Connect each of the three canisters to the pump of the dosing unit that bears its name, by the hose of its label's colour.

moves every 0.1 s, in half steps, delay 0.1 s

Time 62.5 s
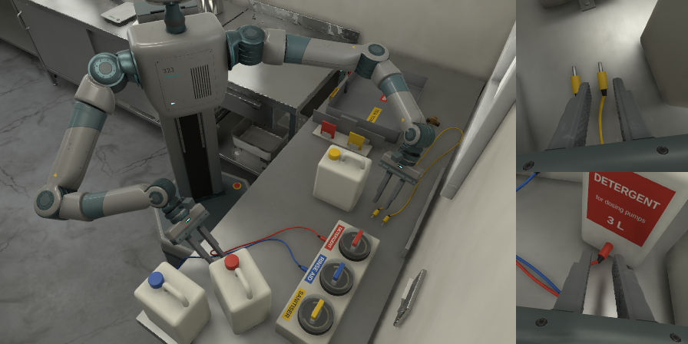C548 R473757384560565453439499421028e349731422 L605762440471591469427500569030e600687541

hold
L492518497500500500490
L487538492500498500500
L484548489
L488540490
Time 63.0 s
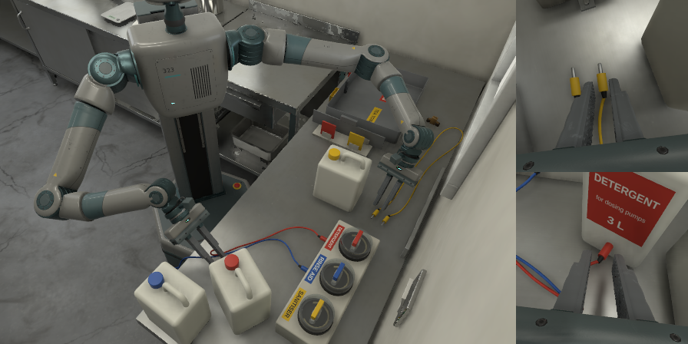C548 R473757384560565453439499421028e349731422 L604767439471591469427500568020e600689540

L491524494
hold
hold
L498498502500500500481
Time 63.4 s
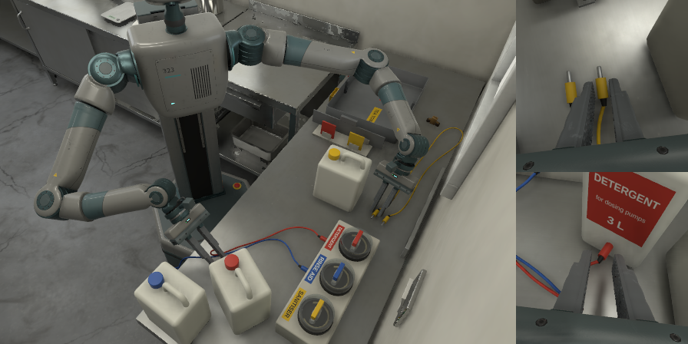C548 R473757384560565453439499421028e349731422 L602771438471591469427500568020e600690539

hold
hold
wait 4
L498496502
R498490502e502492500 L498490502e499494496
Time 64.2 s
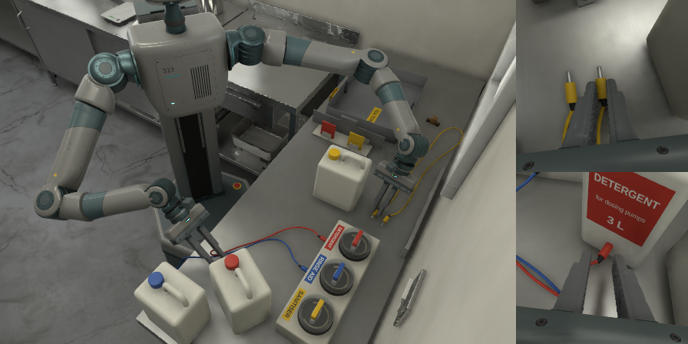C548 R473757384560565453439499421028e349731422 L602771438471591469427500568012e600690539

R498478502e502480500 L498478502e499482496
R498462502e502464500 L498462500e499466496
R498450502e502452498 L498448502e499454496
R498438502e503444496 L498434502e501446496
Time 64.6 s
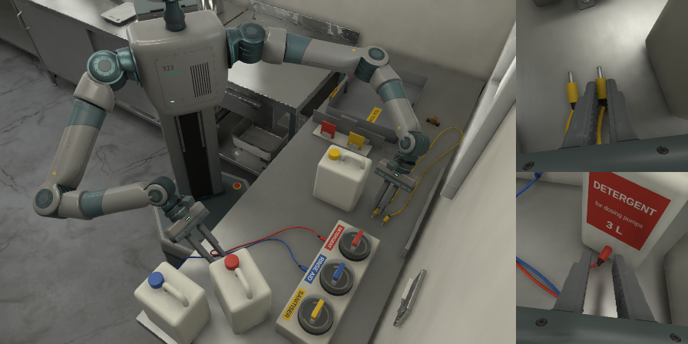C548 R473752384560565453439499421028e349725422 L603767438471591469427500568012e600685539

R498436502e503444496 L498434502e500446498
R498440500e502446498 L498440500e499448496
R498444500e502448498 L498444500e499450496
R498446500e502448498 L498444500e499450496
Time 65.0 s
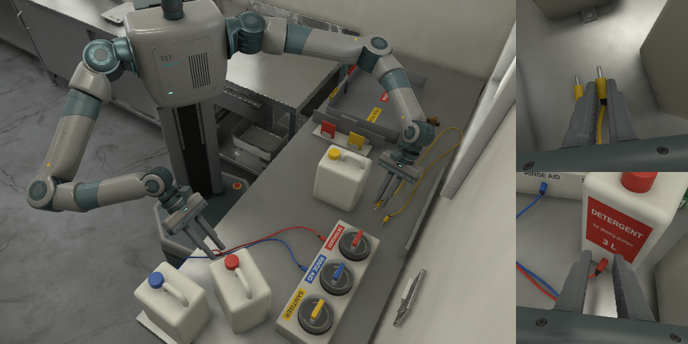C548 R473742384560565453439499421028e349715421 L603756438471591469427500568012e600675539

R498448502e500450500 L498446502e499452496
R498448502e500450500 L496446501e499450496
R498450502e500450500 L496448501e499452496
R498448502e502450500 L498448502e499452496
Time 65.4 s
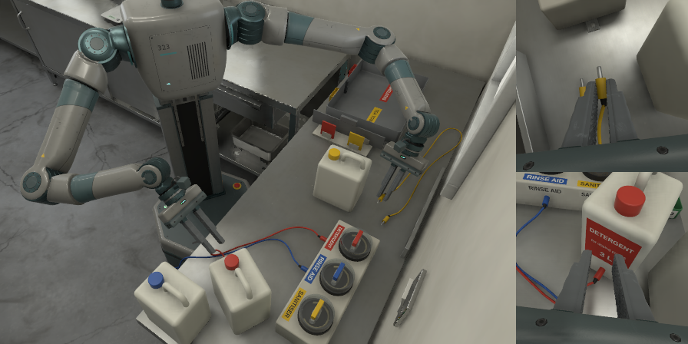C548 R473732384560565453439499421028e349706421 L603747438471591469427500568012e600666539

R498446502e502448500 L498446502e499450496
R498450502e500450502 L498448502e499448494
R498460502e499454504 L498458502e499454492
R496476501 L498474502e497474491
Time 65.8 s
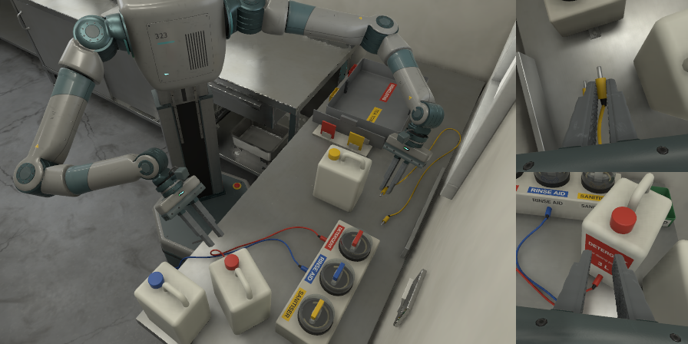C548 R473724384560565453439499421028e349697422 L603738438471591469427500568012e600657539

Le499486494
hold
L498496500
hold
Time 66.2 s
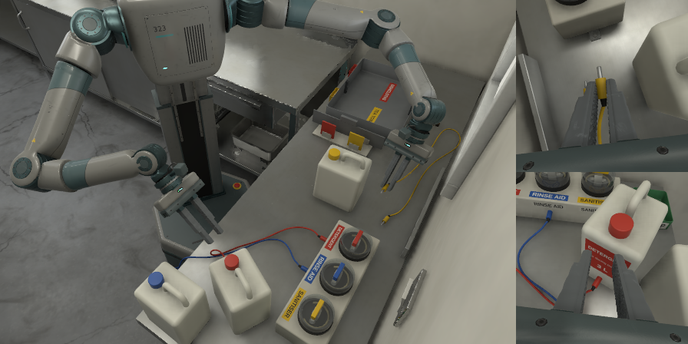C548 R473722384560565453439499421028e349696422 L603737438471591469427500568012e600655539

R498496502
hold
L484496489500496500500
L462496471502492502500
L433496452505486507500
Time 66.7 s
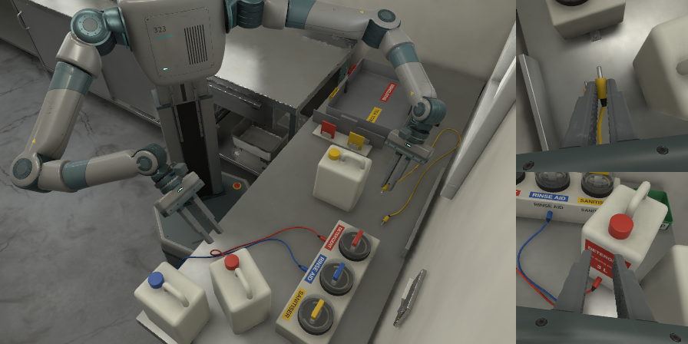C548 R473722384560565453439499421028e349696422 L602736437471591469426499567012e600655538

L409496440509480510500
L391498439510472512500
L381500448510466514500
L381502462509462518500
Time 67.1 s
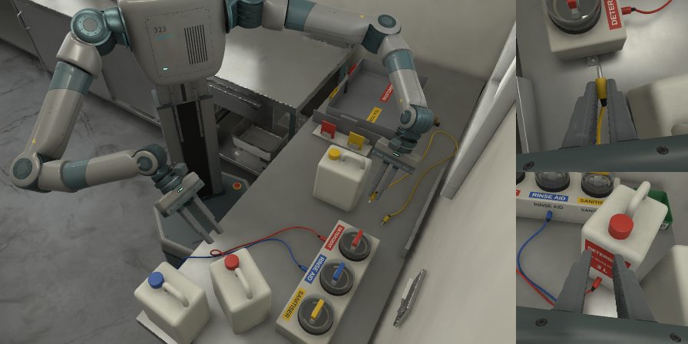C548 R473722384560565453439499421028e349696422 L585737426470591470418491556012e598656529

L386504477509460520500
L393508484509460520500
L399510483509460520500
L406512478509460522500
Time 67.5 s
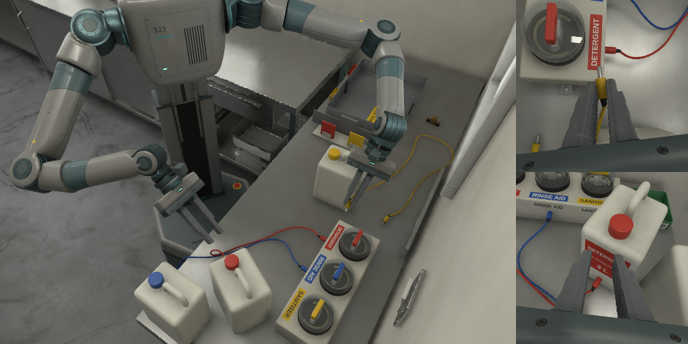C548 R473722384560565453439499421028e349696422 L566738422468589467408479534012e597658526

L409514473507458521500e488512463
L414516467505458521500
L419516462503458521500
L422518458501460520500
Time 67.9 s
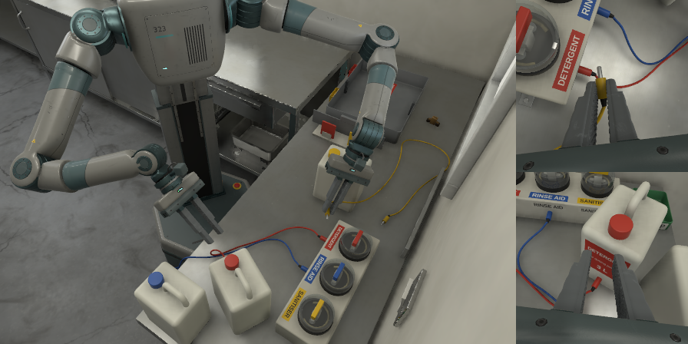C548 R473722384560565453439499421028e349695422 L550741416465586463406466509012e595660520

L426518457499458520500
L429518454499458520500
L433518450497458520500
L438518447495458517500
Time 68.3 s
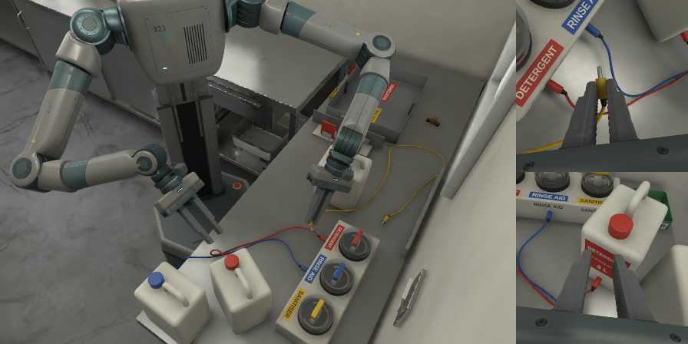C548 R473722384560565453439499421028e349695422 L538745408466582454412455486012e592666514

L443516444493458517500
L449514439493456515500
L456512434493456515500
L461512431492456513500e455564456
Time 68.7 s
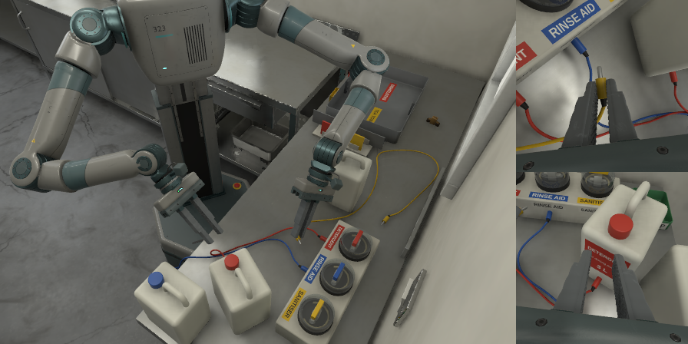C548 R473722384560565453439499421028e349695422 L528748398471577443423446466012e586675507

L466510427490456512500e449568455
L468512424488454510500e439574453
L471514420488454508500
L470518414491454507500
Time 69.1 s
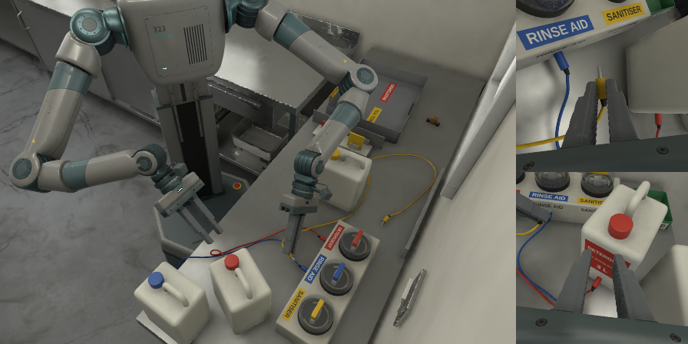C548 R473722384560565453439499421028e349695422 L522751384482572433439438450012e576688500

L469526408491456503500
L469536410494462501500
L473544418496470499500e402546431
L480544436
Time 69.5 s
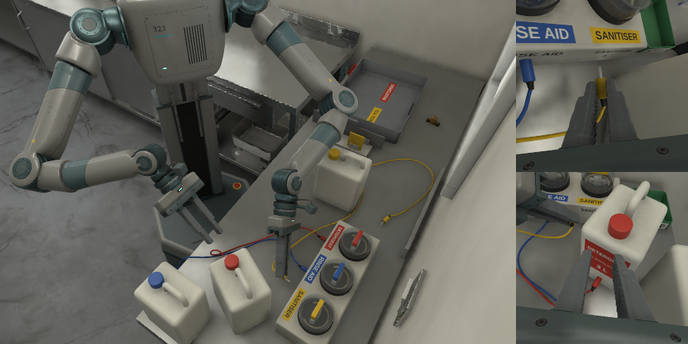C548 R472722384560565453439499421028e349695422 L516756368498569427455434440012e559699488

L488540451498492498500
L493528470
hold
hold
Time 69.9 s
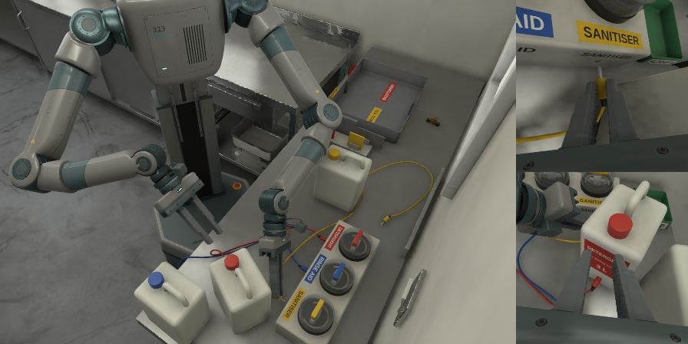C548 R472722384560565453439499421028e349696422 L513763359502568427458434438012e551702483

L502498502
hold
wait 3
L503498505
hold
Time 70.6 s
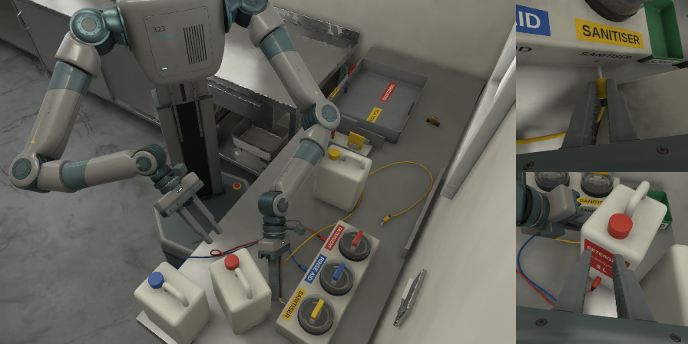C548 R472722384560565453439499421028e349696422 L514763359502568427457434438012e551702483

hold
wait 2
L502500498
L505500497502498502500
L507500495
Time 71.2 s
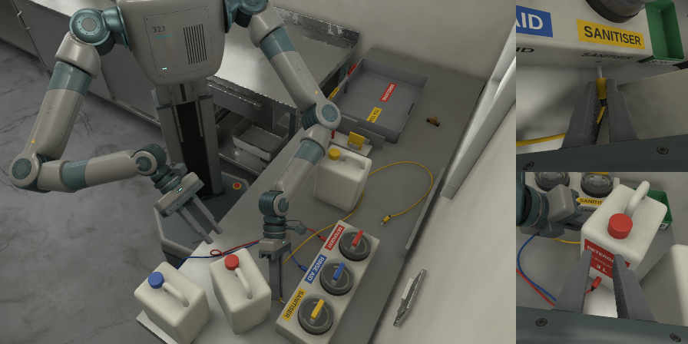C548 R472722384560565453439499421028e349696422 L514764359502568427458434438012e551702483

L509498493
L511498494
L511498494
hold
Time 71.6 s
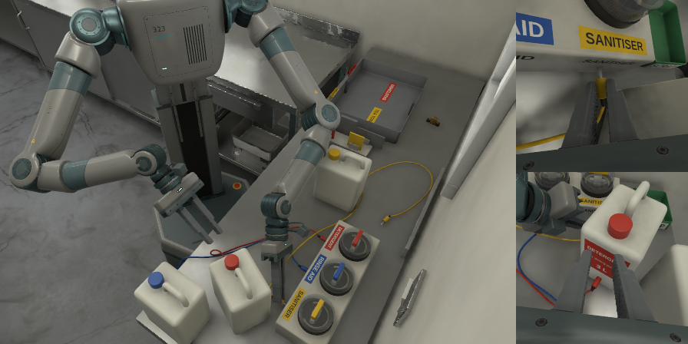C548 R472722384560565453439499421028e349695422 L516764358502569427459434437012e551701482

L506498499
hold
hold
L511498496498500498500
L520496491498498498500
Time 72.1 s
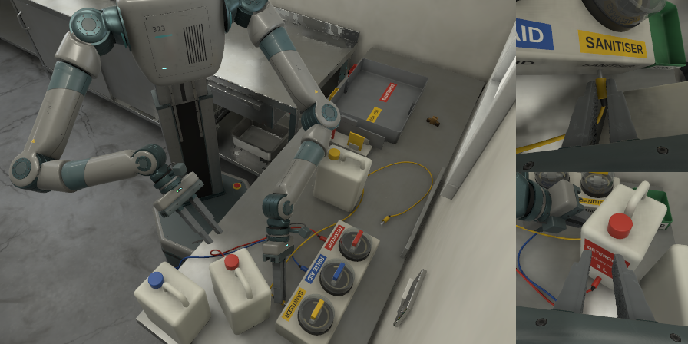C548 R472722384560565453439499421028e349696422 L516764357502569427459434437012e551701482

L524496488
L526494488497496495500
L526494488
L531494487495494493500
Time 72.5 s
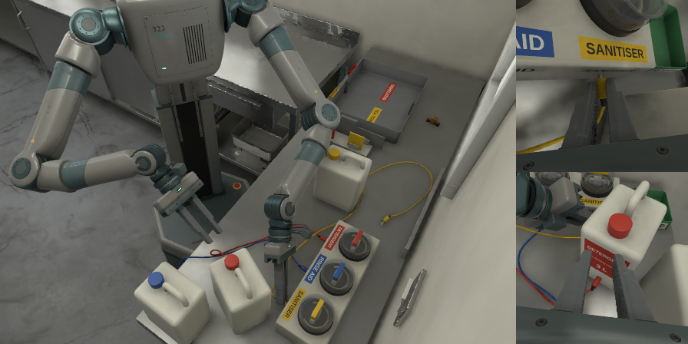C548 R472722384560565453439499421028e349696422 L517764356502569427458435437012e551700481

L533492485
L535492484
L533492485495494495500
hold
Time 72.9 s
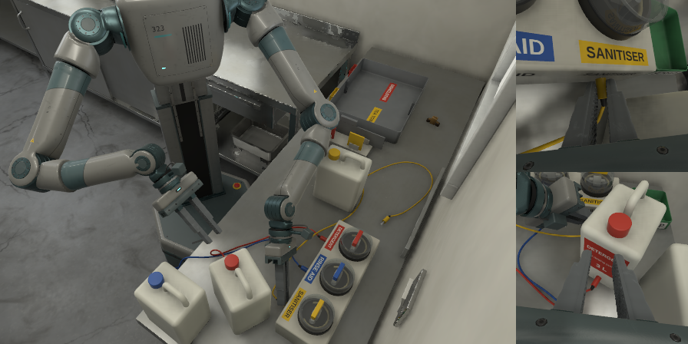C548 R472722384560565453439499421028e349696422 L518764356503569427458435437012e551700481

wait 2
L519494493496496497500
L511496498498498498500
L506496501498500500500e499494494
L502498502500500500500
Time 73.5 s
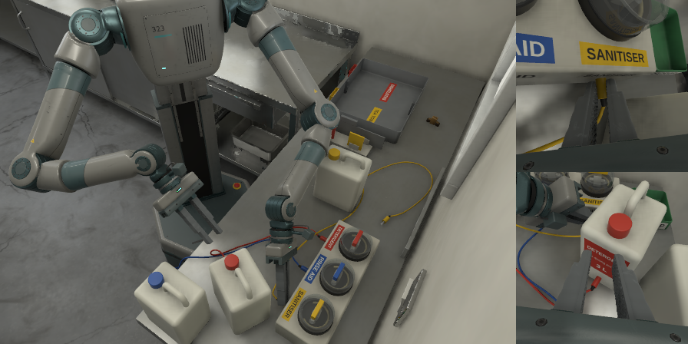C548 R472722384560565453439499421028e349695422 L518764356502569427458434437012e551700481

L497498504
L495498505500500500500
hold
hold
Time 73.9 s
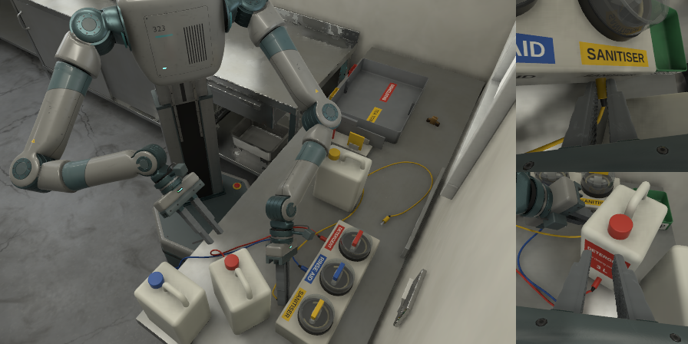C548 R473722384560565453439499420028e349695422 L518764356502568427458434437012e551700481

L495498507502502502516
hold
L497498504500500500500
L500498502
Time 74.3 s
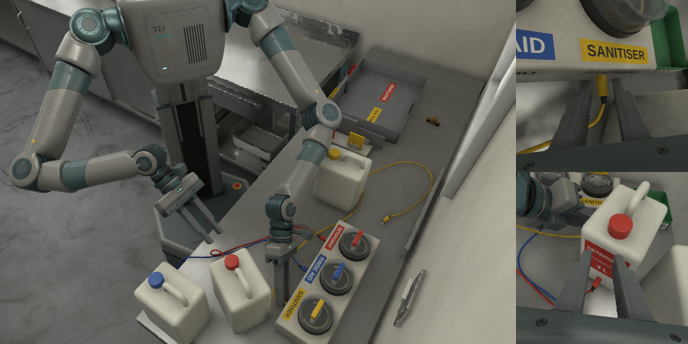C548 R472722384560565453439499421028e349695422 L518764356501569427458434437028e552699481

L499496504
L499476518
L500454538500502500500
L504432563502506498500
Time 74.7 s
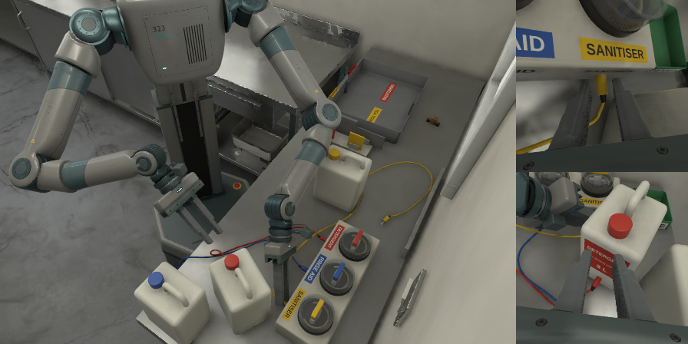C548 R472722384560565453439499421028e349695422 L517762358502569427458434437028e554699483

L507424580507512495511e575458539
L513430589512522490500e581442538
L519446590514530486500e579432536
L524456585517536483500
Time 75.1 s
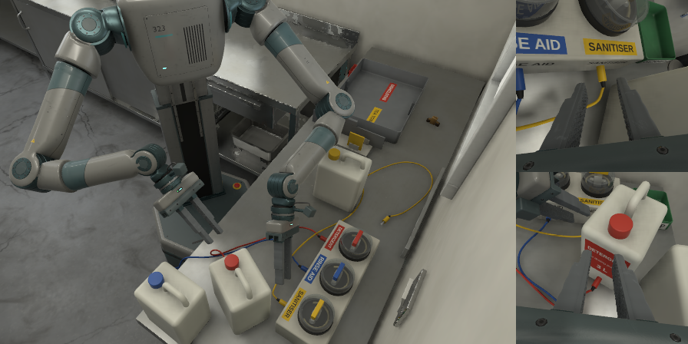C548 R472722384560565453439499420028e349695422 L519750371498572430450439439039e568691491

L527462584515538482500
L531462580515540480500
L539464580514538480500
L549464573510538477500
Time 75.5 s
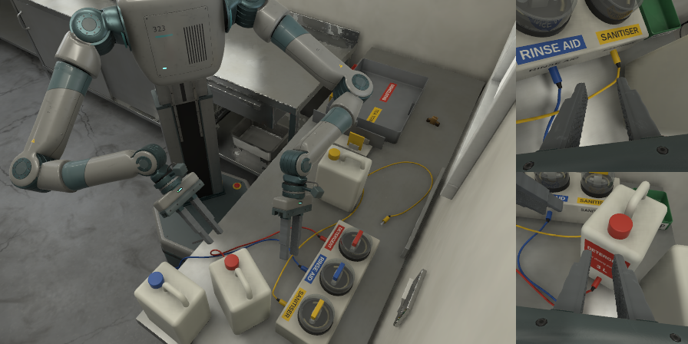C548 R472722384560565453439499421028e349695422 L524743386492578438431451447039e579679498

L557466570508538477500e555430550
L566466568506540479500
L572466565504540478500
L579468562502540478500
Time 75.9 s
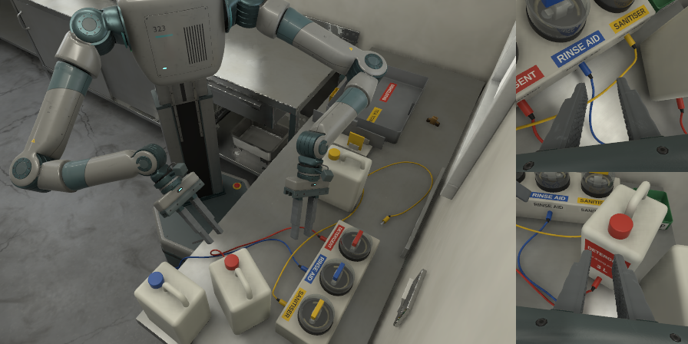C548 R473722384560565453439499420028e349695422 L535737398489582443414464464039e589667508

L583468559500538478500
L590470554497538479500
L595472550495538479500
L600476545491538480500e526458573
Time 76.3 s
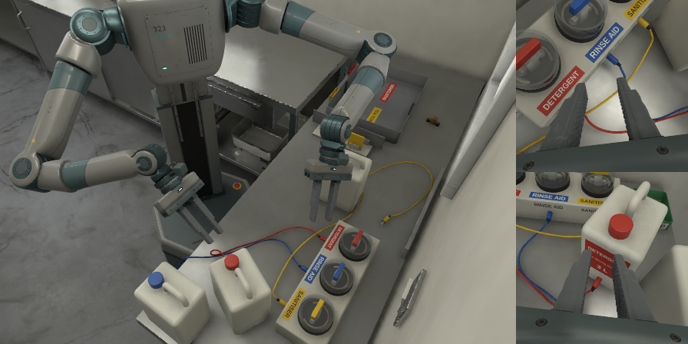C548 R473722384560565453439499420028e349695422 L550732408487583445404476486039e596659522

L603478542489540480500e522466575
L607480536487540482500e517476570
L612486531485538483500e512486563
L617494530484538485500
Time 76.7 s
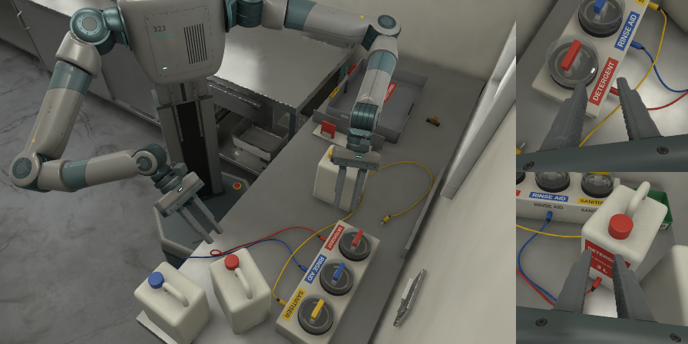C548 R473722384560565453439499421028e349695422 L569728415483581443401487511039e599654536

L617504530484536487500
L613520537488534488500
L606538542491532490500
L595556550497528491500
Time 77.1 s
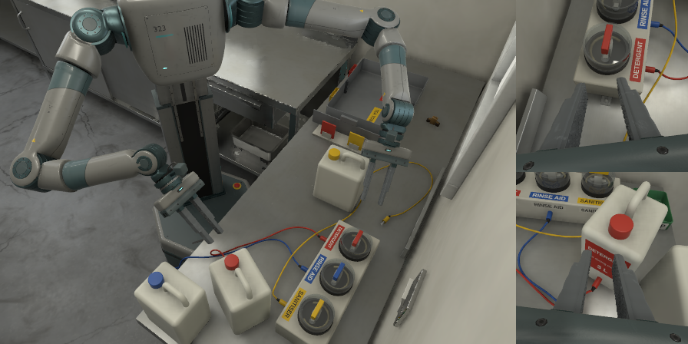C548 R473722384560565453439499421028e349695422 L590730420476577441406496533039e600656543

L584570555501524492500
L573582559505520493500
L565588558507516493500
L549590545507512495500
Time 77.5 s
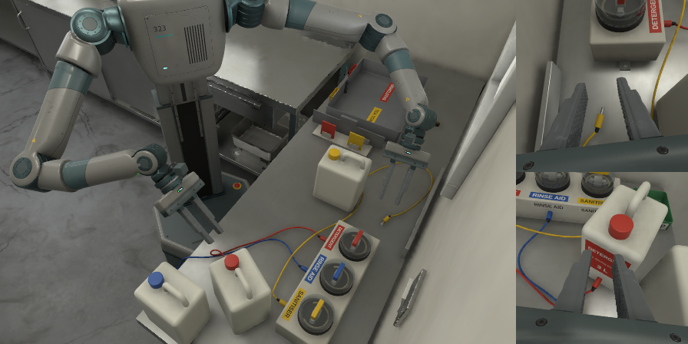C548 R473722384560565453439499421028e349695422 L606743430471579446411499546039e599663542

L534588528505508497500
L514578511503504496500
L502562500
L496538497
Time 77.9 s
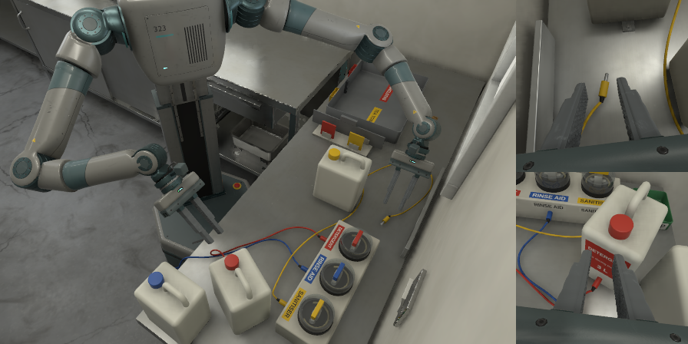C548 R473722384560565453439499421028e349695422 L612759434469580449414499551039e596671537

hold
hold
hold
hold
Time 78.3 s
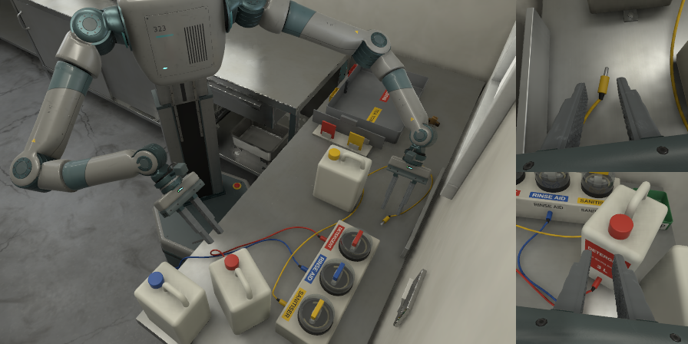C548 R473722384560565453439499421028e349695422 L612763434470581449414500550039e596672536

hold
L496496499
L494496499
hold
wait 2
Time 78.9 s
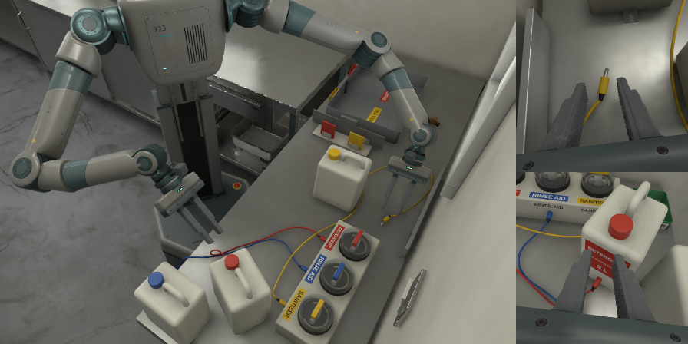C548 R473722384560565453439499421028e349695422 L612763433470581449414500550039e596672536

L493516493500500500492
L488534486
L487544482
L489536484
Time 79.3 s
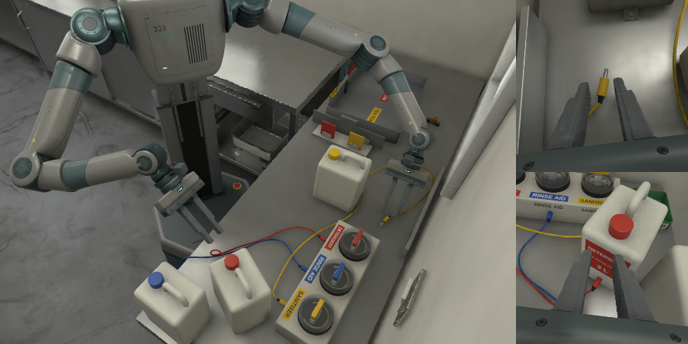C548 R473722384560565453439499421028e349695422 L610768431470581449414499550031e594675533

L493522491500500498500
hold
L496498501
L496496501500500500469
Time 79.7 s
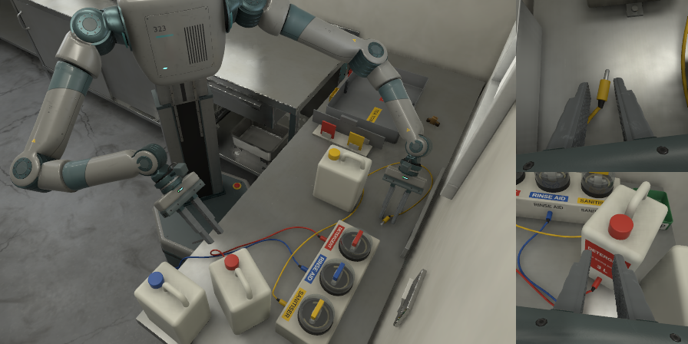C548 R473722384560565453439499421028e349695422 L610771430470581449414500550031e593677531

hold
hold
hold
hold
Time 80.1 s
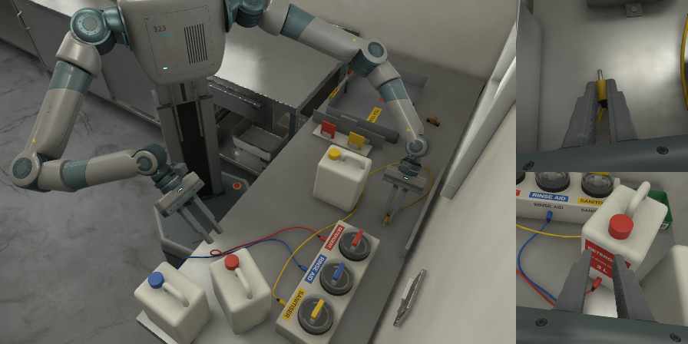C548 R473722384560565453439499421028e349695422 L610771430470581450414499550012e593677531

hold
L496472501
L494444499e515462507
L487414492500498498500e522442516
L476398484502496498500e520438514
L462392473504494499500
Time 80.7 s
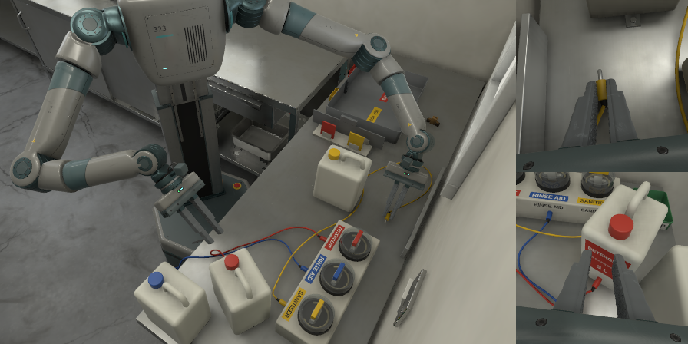C548 R473722384560565453439499421028e349695422 L609761429471581449413500550012e596668534

L453392466504494499500
L443398464505492497500
L433406464505488497500
L420420470504482499500
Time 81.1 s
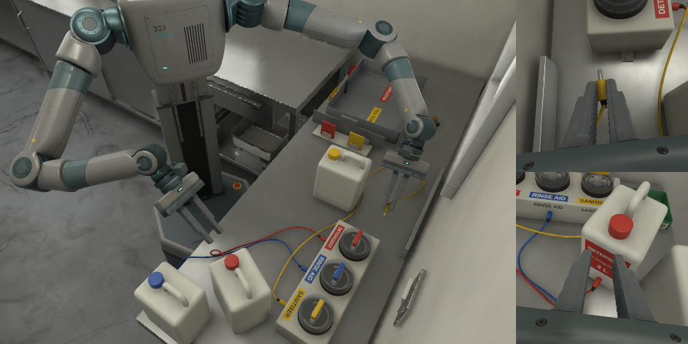C548 R473722384560565453439499421028e349695422 L600743423475583450411500546012e599658536

L405438476502476498500
L391462484502472500500
L384482491502470500500
L382498492502468500500
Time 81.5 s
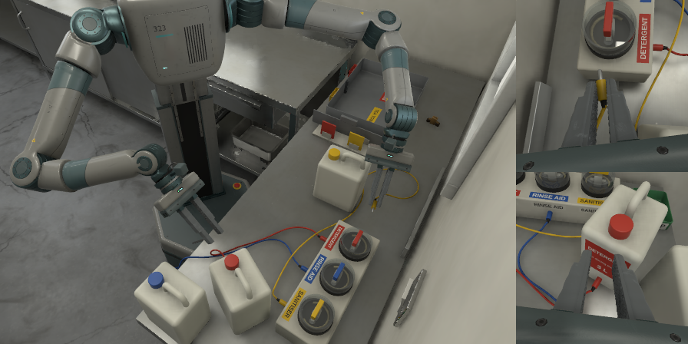C548 R473722384560565453439499421028e349695422 L584733419483584449405501532012e599653535

L382510492502466500500
L382514488500464502500e487524445
L383518484500462502500e481530430
L386520479500460500500
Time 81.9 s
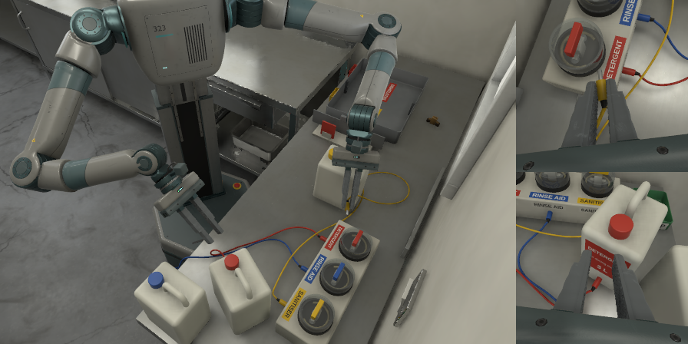C548 R473722384560565453439499421028e349695422 L563735417494585447401500512012e598656528

L387522475500460500500
L391524474500460500500
L397524475498462500500
L409520477498466500500e445550404
